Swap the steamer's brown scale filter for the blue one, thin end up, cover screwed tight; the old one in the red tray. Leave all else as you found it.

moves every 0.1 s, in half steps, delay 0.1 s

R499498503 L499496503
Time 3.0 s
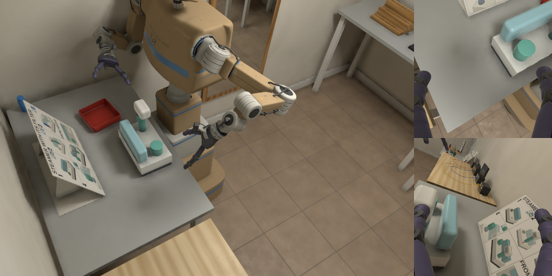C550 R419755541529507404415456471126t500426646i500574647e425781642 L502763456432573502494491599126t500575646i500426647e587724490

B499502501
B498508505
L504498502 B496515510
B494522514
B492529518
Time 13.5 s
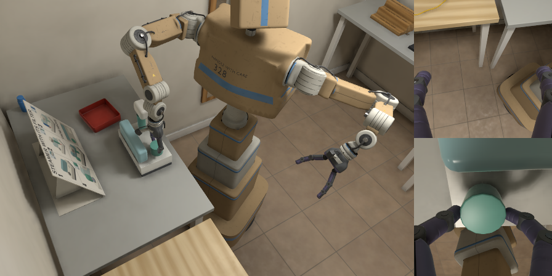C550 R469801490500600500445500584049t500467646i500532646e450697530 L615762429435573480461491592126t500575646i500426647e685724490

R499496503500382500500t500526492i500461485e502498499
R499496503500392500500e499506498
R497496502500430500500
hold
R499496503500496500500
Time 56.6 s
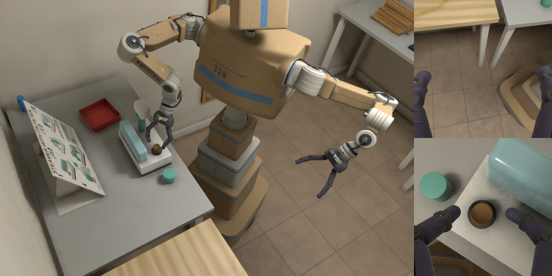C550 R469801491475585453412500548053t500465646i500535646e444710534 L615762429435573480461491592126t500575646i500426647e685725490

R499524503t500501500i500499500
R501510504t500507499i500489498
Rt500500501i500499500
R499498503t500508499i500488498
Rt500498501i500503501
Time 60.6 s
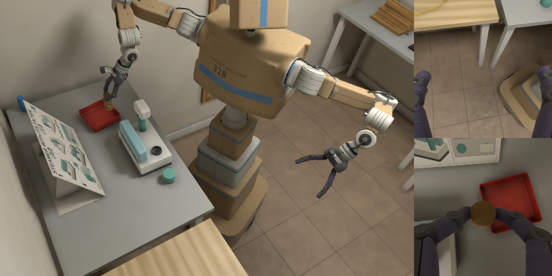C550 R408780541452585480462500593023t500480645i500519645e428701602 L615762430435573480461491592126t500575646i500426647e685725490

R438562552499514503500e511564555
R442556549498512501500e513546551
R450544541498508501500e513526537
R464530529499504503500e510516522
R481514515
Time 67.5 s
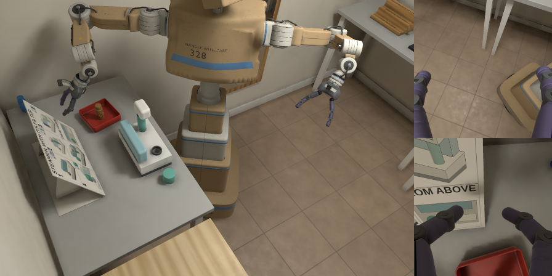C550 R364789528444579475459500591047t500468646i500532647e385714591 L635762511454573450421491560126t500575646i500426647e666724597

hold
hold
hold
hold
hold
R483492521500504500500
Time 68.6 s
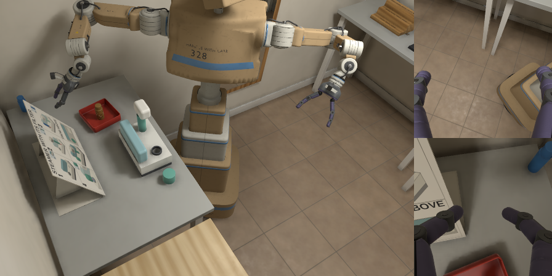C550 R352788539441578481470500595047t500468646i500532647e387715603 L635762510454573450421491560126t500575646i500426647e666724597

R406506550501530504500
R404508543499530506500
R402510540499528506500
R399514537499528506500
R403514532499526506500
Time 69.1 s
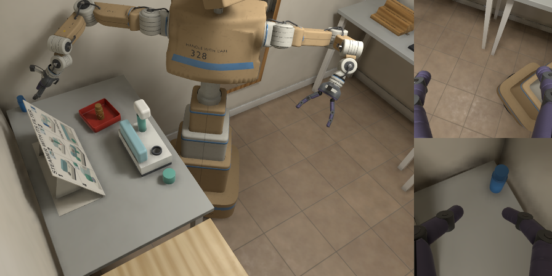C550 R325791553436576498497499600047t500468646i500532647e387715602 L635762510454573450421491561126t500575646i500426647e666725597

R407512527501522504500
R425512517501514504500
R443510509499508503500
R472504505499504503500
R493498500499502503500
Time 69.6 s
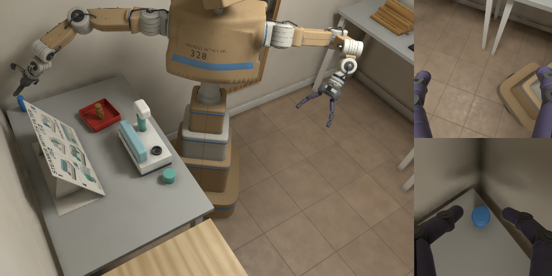C550 R301795560435575510515500599047t500468646i500532647e385715583 L635762510454573450421491560126t500575646i500426647e666725597

hold
hold
hold
hold
R503514501t500502499i500496499
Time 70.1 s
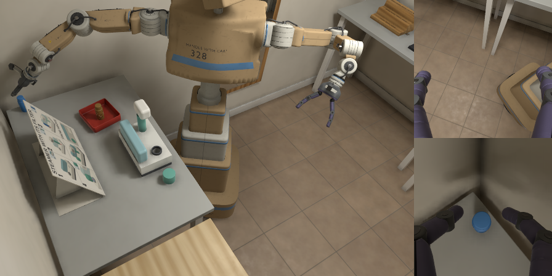C550 R301795560434574510515500599047t500468646i500532647e385715582 L635762510454573450421491560126t500575646i500426647e666725597

R504534499t500506499i500491498
R504548499t500502500i500497500
R504550499t500499501i500502501
R503540501
R501526502
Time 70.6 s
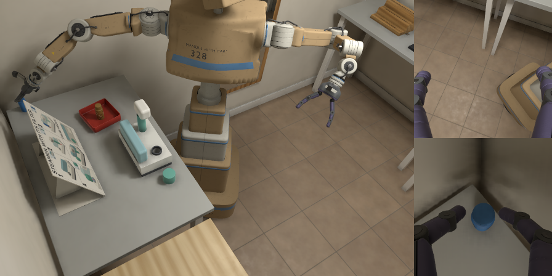C550 R301806559434574510515500599042t500470646i500528647e386720575 L635762510454573450421491560126t500575646i500426647e666725597

R502514503
Ri500501500
hold
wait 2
Rt500506500i500493500
Rt500512500i500487500
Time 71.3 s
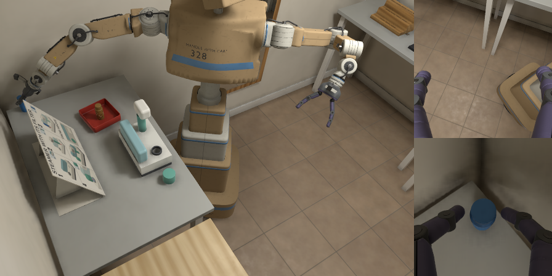C550 R301809560434574510515500599044t500469646i500530647e387723573 L635762510454573450421491560126t500575646i500426647e666725597

Rt500513500i500487500
Rt500507498i500490497
Rt500515494i500477490
Rt500523488i500465481
R501492502t500525488i500465481
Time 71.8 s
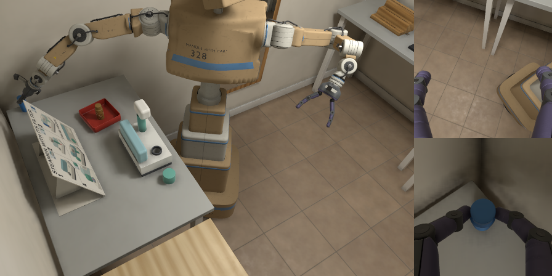C550 R301809560434574510515500599024t500479646i500520646e387723573 L635762510454573450421491560126t500575646i500426647e666725597

R504468502t500525488i500464481
R508444502
R513434501
R514440500
R510462500
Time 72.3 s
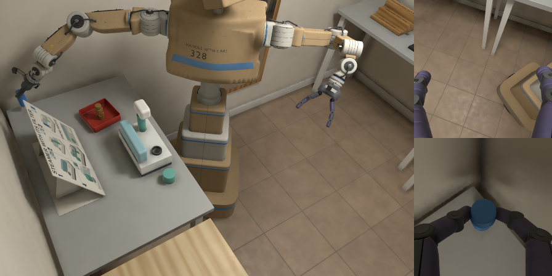C550 R303798559434574510515500599023t500480645i500520646e385716581 L635762510454573450421491560126t500575646i500426647e666725597

hold
hold
hold
hold
B501506498
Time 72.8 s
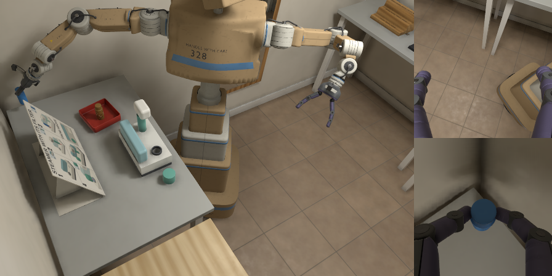C550 R304795559434574510515500599023t500480645i500520646e385715585 L635762510454573450421491560126t500575646i500426647e666725597

B502517494
B504529490
B506540486
B507548483
B508555480
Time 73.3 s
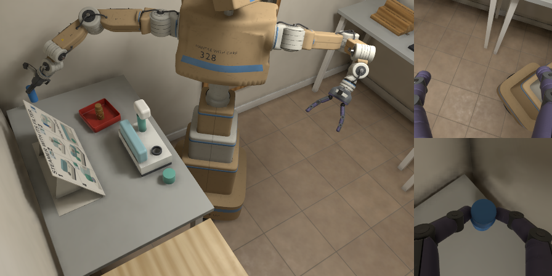C550 R318795564434574512519500598023t500480645i500520646e397715587 L647762503452573452423491563126t500575646i500426647e678725590

B509560478
B509563477
B509562478
B508559479
B508555481
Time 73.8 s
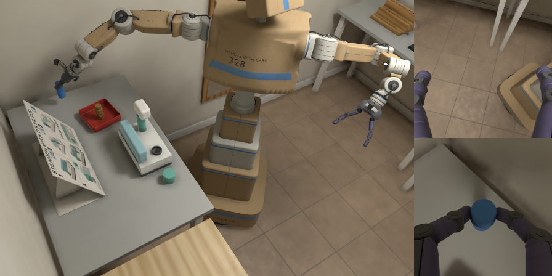C550 R352795574436574518527500596023t500480645i500520646e436715589 L674762484448573456429491570126t500575646i500426647e716725566

B507545484
R497500502 B505536487
B503526491
B501513496
hold
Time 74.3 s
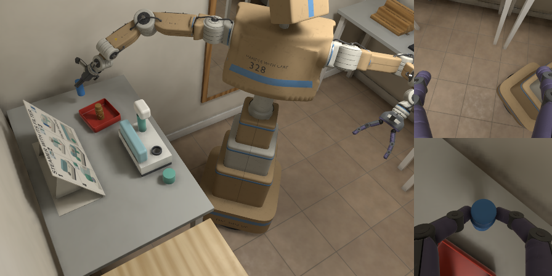C550 R369795578436574521531500595023t500480645i500520646e452715589 L687763474446573459432491573126t500575646i500426647e731725555

hold
hold
hold
hold
hold
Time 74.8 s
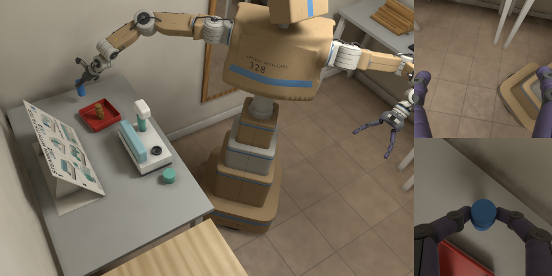C550 R369795578436574521531500595023t500480645i500520646e453715589 L687762474446573459432491573126t500575646i500426647e732725554

hold
R501494497500498500500
R504482478500490500500
R506470452500482500500
R509458428500472500500
R513450412500466500500
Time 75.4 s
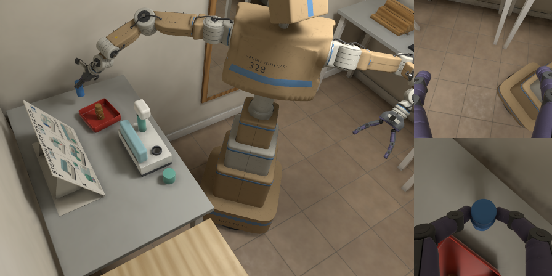C550 R369792572435574517525500597023t500480645i500520646e453714591 L687762474446573459432491573126t500575646i500426647e732725554

R518448406498464501500
R524450407498464501500
R537456412500466500500
R549460411500468500500
R558466415499472498500
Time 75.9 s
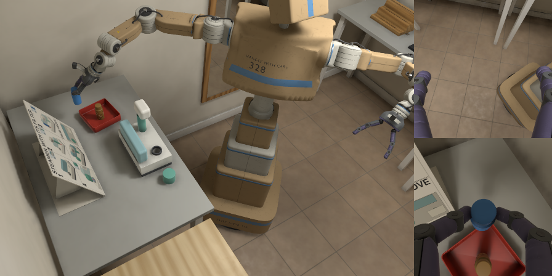C550 R374780547433574495492500600023t500480645i500520646e453713592 L687762474446573459432491573126t500575646i500426647e732725554

R564470416499474498500
R566474416500476500500
R568476415500476500500
R565478417499480498500
R565480417499480498500
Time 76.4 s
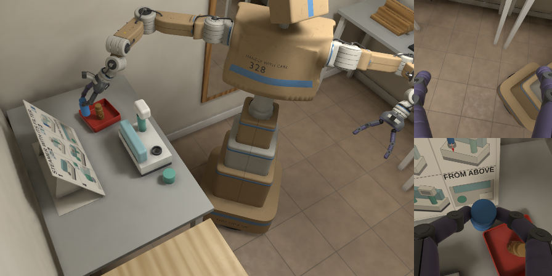C550 R391773522436574479468500595023t500480645i500520646e452711588 L687762474446573459432491573126t500575646i500426647e732725554

R565480415500480500500
R565480417500480500500e499484445
R566480416499476498500e502482450
R569482420499474498500
R579484432500474500500
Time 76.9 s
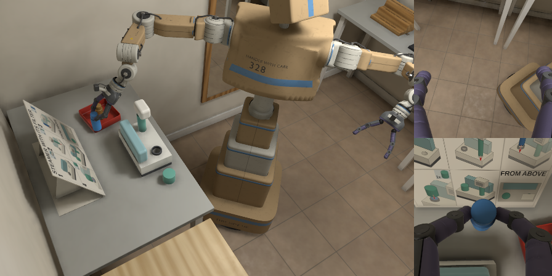C550 R409768498442574466450500586023t500480645i500520646e452708575 L687762474446573459432491573126t500575646i500426647e732724554

R590484451500474500500
R601484470500474500500
R604488490499476498500
R609492501499476498500t500524489i500463480
R608498509502476499500
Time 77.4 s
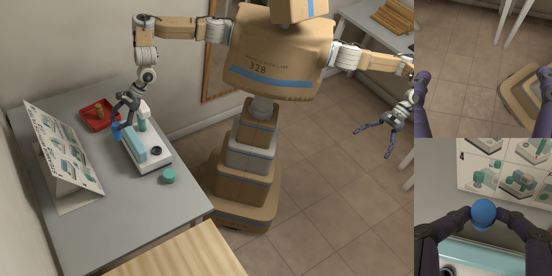C550 R435764485452574453430500571023t500480645i500520646e453706568 L687762474446573459432491573126t500575646i500426647e732725554

R604508519502478499500e504486488
R603518527502480499500e505482482
R590528529501486497500e507486471
R571542527501490497500e507498461
R547562519e506516467
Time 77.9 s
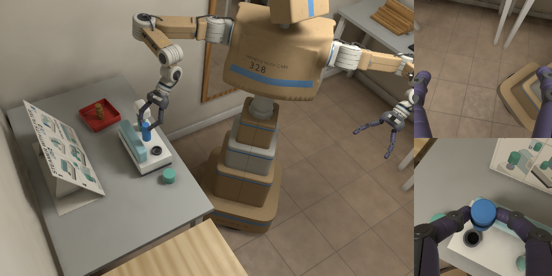C550 R465769489462574444417500556023t500480645i500520646e454703561 L687762474446573459432491573126t500575646i500426647e732724554

R524576510e503530476
R509566506500500500500
R502546506
R501520504
R499504503
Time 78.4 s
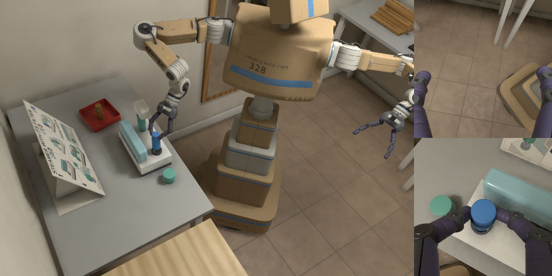C550 R470785491462574444417500556023t500480645i500520646e455710557 L687762474446573459432491573126t500575646i500426647e732725554

hold
hold
hold
R501500502
R501502502
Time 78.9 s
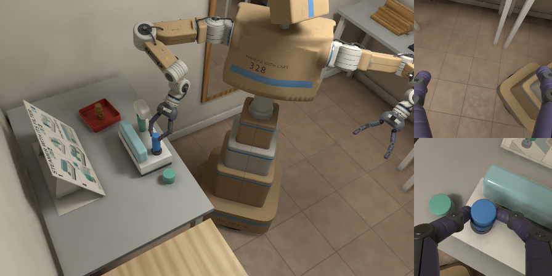C550 R470786491463574444417500555023t500480645i500520646e455710558 L687762474446573459432491573126t500575646i500426647e732725554

R498506501
R498508501
R499508503
R501508504
R499508503
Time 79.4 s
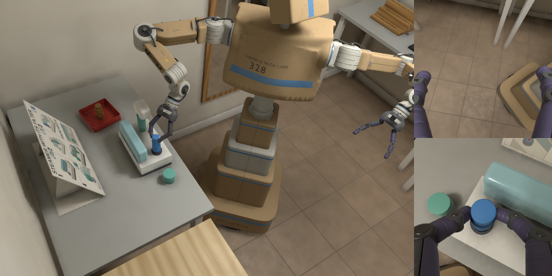C550 R470789491463574444417500555023t500480645i500520646e455711558 L687762474446573459432491573126t500575646i500426647e732725554

R501508502
R499510503
R499510503
R499508503
R499508503
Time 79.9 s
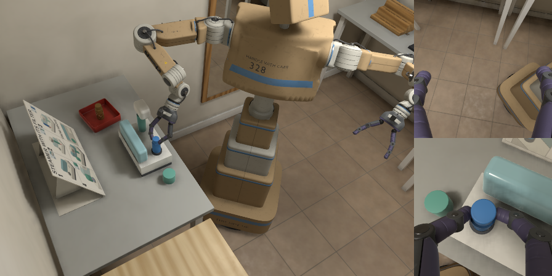C550 R470792491463574444417500555023t500480645i500520646e455713558 L687762474446573459432491573126t500575646i500426647e732725554

R499508503
R499508503
R501508502
R499508503
R499508503
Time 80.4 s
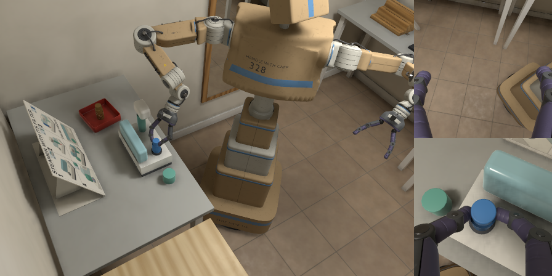C550 R470795491463574444417500555023t500480645i500520646e455715559 L687762474446573459432491573126t500575646i500426647e732725554

R499510503
R501508502
R501508502
R499508503
R499508503
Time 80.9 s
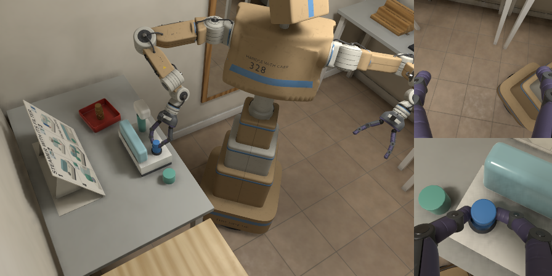C550 R470798491463574444417500555023t500480645i500520646e455717559 L687762474446573459432491573126t500575646i500426647e732725554

R499508503
R501508502
R501508502
R499508503
R499510503
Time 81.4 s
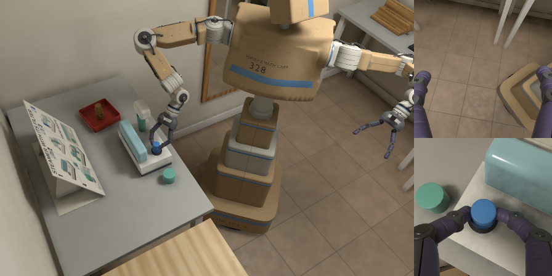C550 R470801491463574444417500555023t500480645i500520646e455718559 L687762474446573459432491573126t500575646i500426647e732725554

R499510503
R498508501
R498508501
R501508502
R501506502
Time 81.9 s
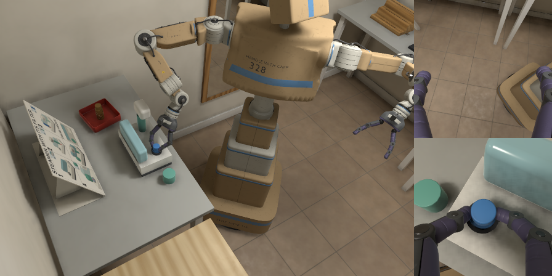C550 R470804491463574444417500555023t500480645i500520646e455720559 L687762474446573459432491573126t500575646i500426647e732725554

R499504503
R499502503
R499498503
hold
hold
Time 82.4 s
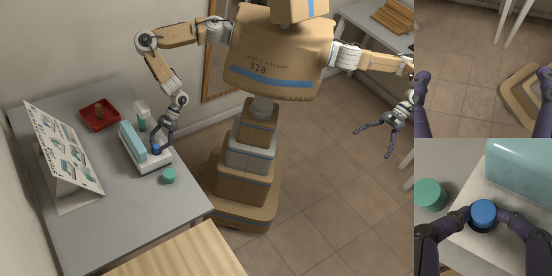C550 R470805491463574444417500555023t500480645i500520646e455720559 L687762474446573459432491573126t500575646i500426647e732725554

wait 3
Rt500512495i500480492
Rt500500501i500499500
Rt500498500i500502500
Rt500496500i500504500
R500498500t500490500i500510500
Rt500478500i500521500
Rt500483500i500518500
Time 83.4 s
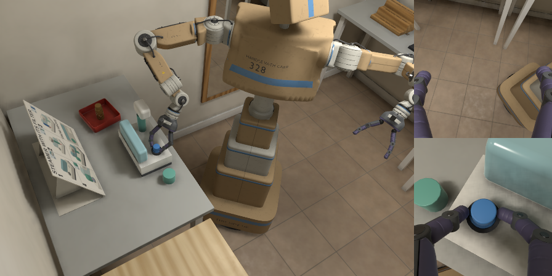C550 R470805491463574444417500555039t500472646i500527646e455720559 L687762474446573459432491573126t500575646i500426647e732725554

Rt500490500i500511500
hold
R499498503
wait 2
R499484503
R500460500502498499500
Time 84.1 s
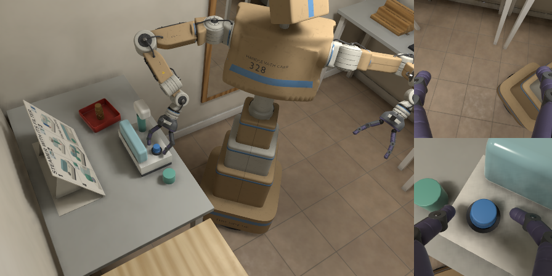C550 R470804491463574444417500555067t500458646i500541647e455720559 L687762474446573459432491573126t500575646i500426647e732725554

R507444488509494496500
R516444470522486493500
R523454453534480489500
R530470441541478486500
R534488436546474486500
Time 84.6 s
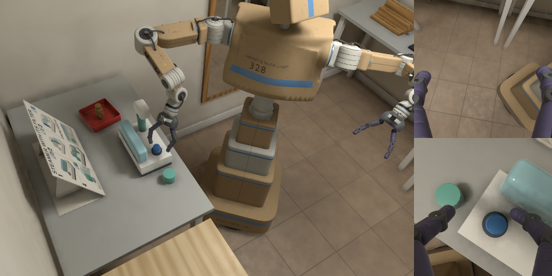C550 R474792483475586455410497544067t500458646i500541647e456712553 L687762474446573458432491573126t500575646i500426647e732725554

R535506438545472484500
R532528444544474482500
R529548454544474482500e592508394
R521556467536478485500e600518408
R508550480523484492500e585528433
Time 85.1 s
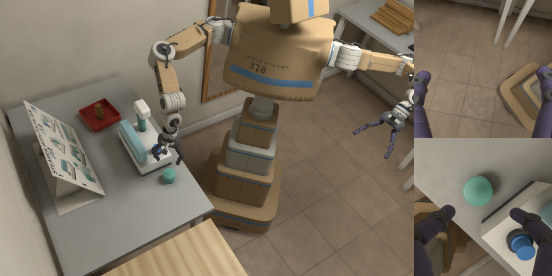C550 R483800468497600491402498519067t500458646i500541647e474709526 L687762474446573459432491573126t500575646i500426647e732725554

R502538492512490497500
R497516499503496498500
hold
hold
hold
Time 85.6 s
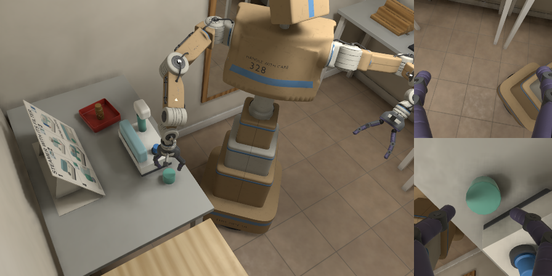C550 R484807467501600500401501512067t500458646i500541647e486714516 L687762474446573459432491573126t500575646i500426647e732725555

hold
hold
hold
hold
R497524502
R497550499
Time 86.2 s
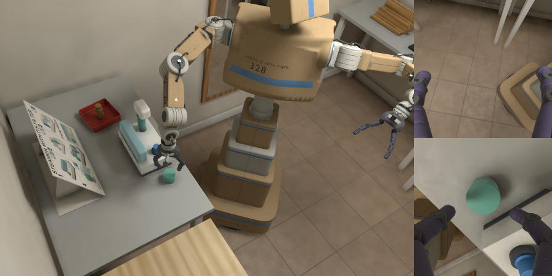C550 R484809466501600500401501512067t500458646i500541647e487715516 L687762474446573459432491573126t500575646i500426647e732725554

R498552501
R499542503
R499522503
hold
hold
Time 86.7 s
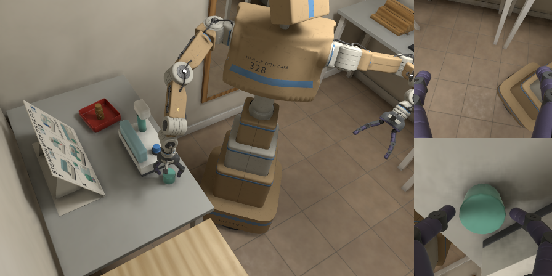C550 R484819466501600500401501512067t500458646i500541647e491722514 L687762474446573459432491573126t500575646i500426647e732725554

hold
Rt500506500i500494500
Rt500503500i500496500
Rt500512499i500483498
Rt500505500i500495500
Rt500505500i500495500
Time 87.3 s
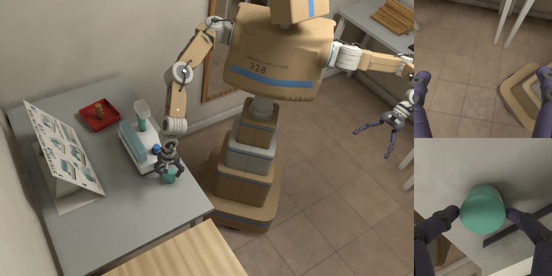C550 R484819466501600500401501512052t500465646i500533646e491722515 L687762474446573459432491573126t500575646i500426647e732725554

Rt500508499i500488498
Rt500518496i500472492
Rt500528491i500460484
R498494504
R498474504i500462485
R498448504t500526492i500463486
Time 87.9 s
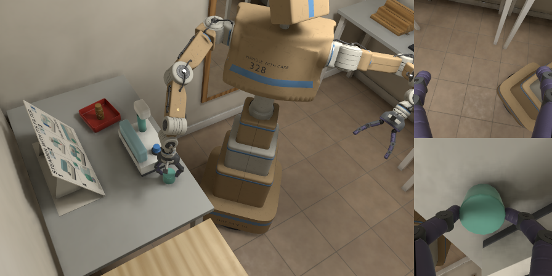C550 R484818466501600500401501512048t500467646i500532646e489721515 L687763474446573459432491573126t500575646i500426647e732725554

R495422511500498500500t500525493i500465487
R491406518t500524493i500465488
R484406530502496499500t500523493i500466488
R475410541503496501500
R464434558503496501500i500467489e452450547
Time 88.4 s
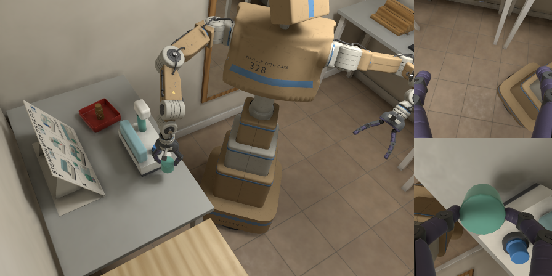C550 R482798469500600499401500510049t500467646i500532646e481707520 L687762474446573459432491573126t500575646i500426647e732725555

R456454574e442458564
R452478579502498499500t500523494
R456500571502498499500
R469520550502498499500
R483532528
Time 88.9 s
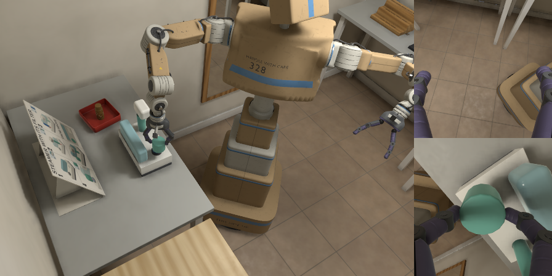C550 R471789487500600499400500508049t500467646i500532646e466699537 L687762474446573459432491573126t500575646i500426647e732725554

R493536512
R499532506
R499516503
hold
hold
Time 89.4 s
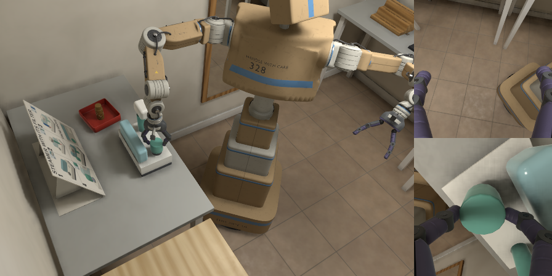C550 R469797490500600500400500507049t500467646i500532646e464703538 L687762474446573459432491573126t500575646i500426647e732725554

hold
R499498503
R499500503
R499504503
R499504503
R499504503
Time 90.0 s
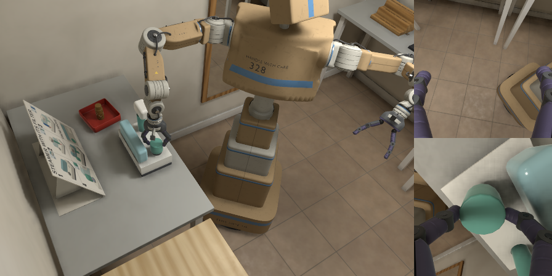C550 R469798490500600500400500507049t500467646i500532646e464703538 L687762474446573459432491573126t500575646i500426647e732725554

R499504503
R498504501
R498504501
R501504502
R499504503
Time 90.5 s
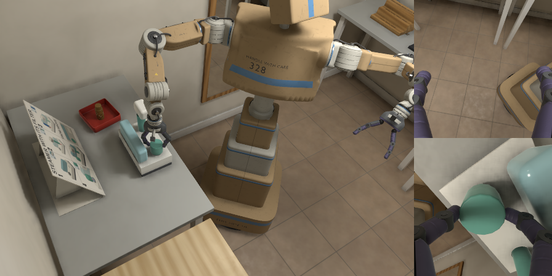C550 R469799490500600500400500507049t500467646i500532646e464704538 L687762474446573459432491573126t500575646i500426647e732725554

R499498503
hold
hold
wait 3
R499498503500516500500i500466487
R499498503500536500500t500525493i500464487
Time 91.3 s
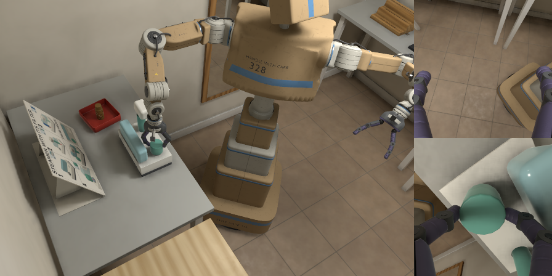C550 R469799490500600500400500507049t500467646i500532646e464704538 L687762474446573459432491573126t500575646i500426647e732725554

R499498503500566500500i500464486
R499498503500596500500t500525492
R499500503498612501500
R499500503498612501500
R499498503500612500500
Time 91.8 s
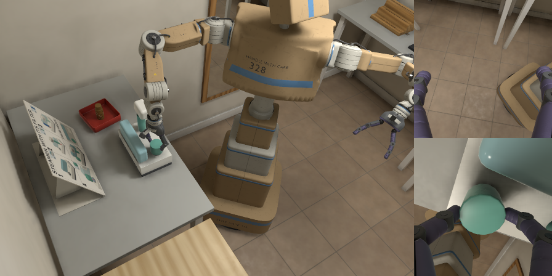C550 R469799490500600500436500577048t500467646i500532646e463708539 L687762474446573459432491573126t500575646i500426647e732725554

R498498501500614500500e502502496
R498498501500612500500
R498498501500604500500e504496495
R498498501500564500500
R498498501500522500500
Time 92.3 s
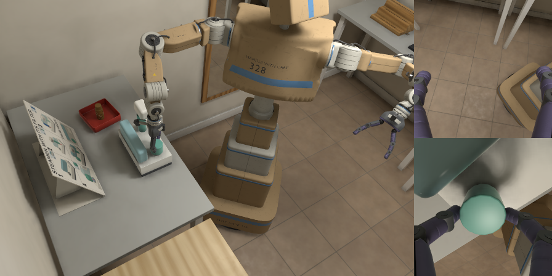C550 R469799490500600500524500597048t500467646i500532646e463709539 L687762474446573459432491573126t500575646i500426647e732725554

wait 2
Rt500513497i500480495
R499498503t500499500i500499500
R499498503498498501500t500498500i500502500
R499498503498488501500t500496500i500504500
R499498503500448500500t500497500
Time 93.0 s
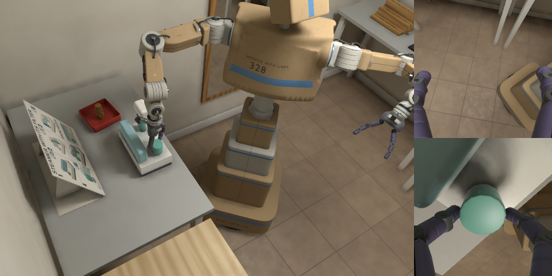C550 R469799490499600500534500594052t500465646i500534646e463708539 L687762474446573459432491573126t500575646i500426647e732724554

R499498503500406500500e504482495
R501498502500386500500i500502500
R501496502500384500500t500499500
R499498503502382499500
R499496503502382499500
